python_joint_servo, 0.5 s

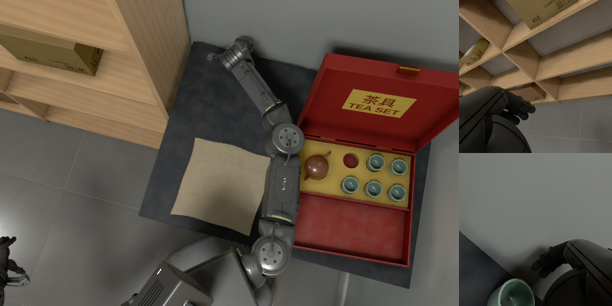R joints 81 39 -78 48 51 -67 55, 699 -423 77, 0 0 -100, 76 -65 0, 66, tips 13 0 104, 20 78 105, 5 78 105, -8 34 55, -18 33 50. L joints -57 68 75 129 79 -75 19, 369 428 159, 0 0 -100, -100 0 0, 81, tips 13 10 103, 18 -89 104, 3 -90 105, -11 -90 102, -24 -88 86. Torso joints 631. Base. Camera 143 -125 1293, 21 -10 -97, -42 -91 0
right.servo_j([1.416, 0.689, -1.360, 0.846, 0.888, -1.165, 0.964])
right.gripper.move(0.066)
right.move_thumb(0.013, 0.000, 0.104)
right.move_index(0.020, 0.078, 0.105)
right.move_middle(0.005, 0.078, 0.105)
right.move_ring(-0.008, 0.034, 0.055)
right.move_little(-0.018, 0.033, 0.050)
left.servo_j([-0.990, 1.195, 1.303, 2.260, 1.378, -1.304, 0.336])
left.gripper.move(0.081)
left.move_thumb(0.013, 0.010, 0.103)
left.move_index(0.018, -0.089, 0.104)
left.move_middle(0.003, -0.090, 0.105)
left.move_ring(-0.011, -0.090, 0.102)
left.move_little(-0.024, -0.088, 0.086)
torso.move(0.631)
base.move(0.000, 0.000, 0.000)

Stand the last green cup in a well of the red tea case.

right.servo_j([1.353, 0.652, -1.357, 0.776, 0.870, -1.087, 0.970])
right.move_thumb(0.013, 0.000, 0.105)
right.move_index(0.020, 0.079, 0.105)
right.move_middle(0.005, 0.079, 0.105)
right.move_little(-0.018, 0.033, 0.049)
